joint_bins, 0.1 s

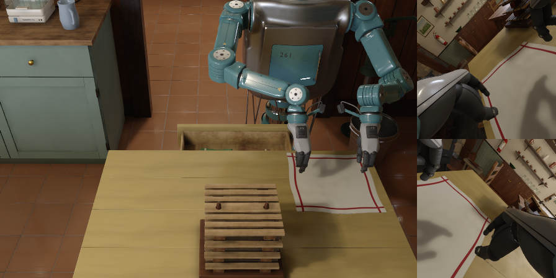R joints 91 17 -88 78 47 -71 68, 644 -54 864, -1 0 -100, 100 0 -1, 18, tips 15 24 124, 16 70 126, 6 44 74. L joints 66 21 -47 86 28 -84 41, 645 143 864, 0 0 -100, -100 1 0, 18, tips 15 -24 124, 16 -70 125, 6 -43 74. Torso joints 229. Base. Camera 1660 -355 1779, -78 1 -62, 1 100 0

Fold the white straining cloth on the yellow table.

128 128 128 128 128 128 128 49 128 128 128 128 128 128 128 128 128 128 128 128 128 128 128 128 50 128 128 128 128 128 128 128 128 128 128 128 134 128
